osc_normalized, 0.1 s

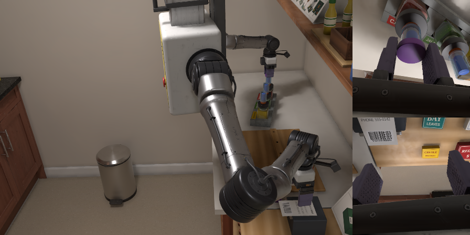R 280 -350 1067, 0 0 -100, 0 -100 0, 94. L 488 641 1029, -1 0 -100, -6 -100 0, 38. Base. Camera -105 -1217 1861, 3 87 -49, 99 -8 -8

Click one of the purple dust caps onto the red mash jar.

[0.000, 0.000, 0.000, 0.000, 0.000, 0.000, -1.00, -0.001, 0.003, -0.006, 0.000, 0.000, 0.000, 1.00, 0.000, 0.000, 0.000]
